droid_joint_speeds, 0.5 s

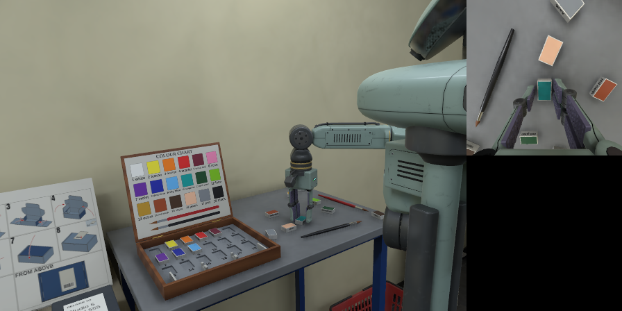R joints 64 105 -78 121 109 -92 121, 622 -4 26, 0 0 -100, 88 47 0, 33. Torso joints 576. Base. Camera -176 548 422, 90 -38 -20, -40 -92 -6

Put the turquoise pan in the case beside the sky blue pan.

[0.00, -0.01, 0.00, 0.00, 0.01, 0.00, -0.01, 0.88, 0.000, 0.000, 0.000, 0.000]
